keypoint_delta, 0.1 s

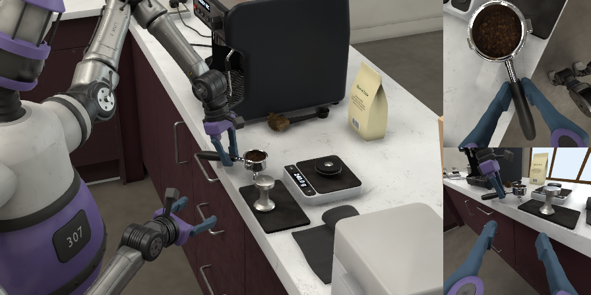R -85 1016 1407, 50 25 83, 79 26 -56, 71. L -2 1033 1674, 24 96 -16, -55 0 -83, 15. Camera 1067, -1 51 86, 100 2 0

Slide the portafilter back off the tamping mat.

R500500500500500500500500500 L510499514500500507489500478
